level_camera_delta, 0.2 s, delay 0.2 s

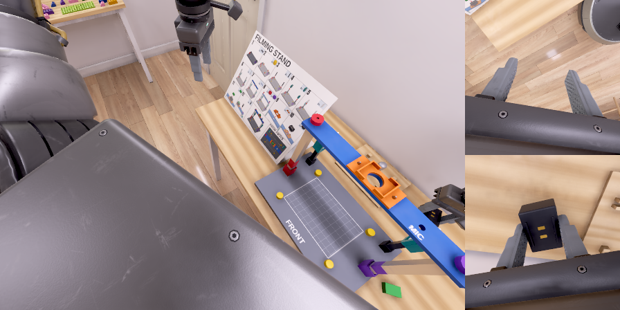R 595 590 144, 0 100 0, -78 0 62, 41. L -78 321 461, 0 100 0, -23 0 -97, 64. Base. Camera 635, 0 86 51, 100 0 0

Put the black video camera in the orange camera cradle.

R484430501499428500490 L500500500 B500500500
